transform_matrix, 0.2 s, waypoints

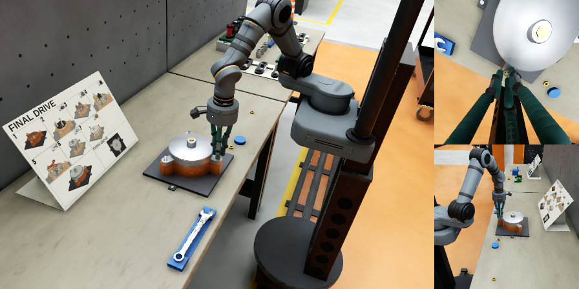R 365 299 99, 0 0 -100, 96 -29 0, 17. Base. Camera 63 1203 818, 26 -77 -58, -92 -37 8
matrix: 0.285 0.958 -0.004 0.365 0.958 -0.285 0.002 0.299 0.001 -0.004 -1.000 0.099; gripper: 0.017
base: 0.000 0.000 0.000

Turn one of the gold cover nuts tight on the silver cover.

matrix: -0.181 0.983 0.000 0.364 0.983 0.181 0.002 0.299 0.002 0.001 -1.000 0.099; gripper: 0.014
